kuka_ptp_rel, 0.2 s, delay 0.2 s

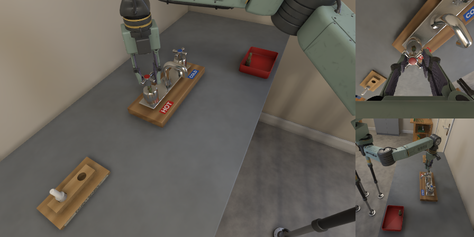R joints 44 105 -83 83 -76 99 79, 789 -13 903, 0 0 -100, -62 -79 0, 37. Torso joints 573. Base. Camera 445 286 1243, 40 -50 -77, -80 -60 -3

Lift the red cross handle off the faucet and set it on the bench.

PTP_REL {A1 0.26, A2 -1.55, A3 0.07, A4 7.33, A5 -0.72, A6 -1.61, A7 6.73}
GRIP(25.9)
SET_torso({t1 -1.0})
